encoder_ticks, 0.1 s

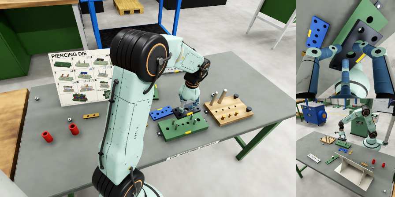R joints 60 14 107 12 54 108, 223 -386 134, 0 -1 -100, -99 -10 0, 30, tips 0 -18 145, 21 12 146, -24 13 146. Torso joints 175. Base. Camera -219 -12 759, 64 -25 -73, -33 -94 3
2728,2206,3261,2180,2662,3277,30,0,-18,145,21,12,146,-24,13,146,175,0,0,2048

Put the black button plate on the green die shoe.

2737,2204,3287,2177,2642,3314,15,-1,6,131,-11,-6,125,10,-7,123,175,0,0,2048
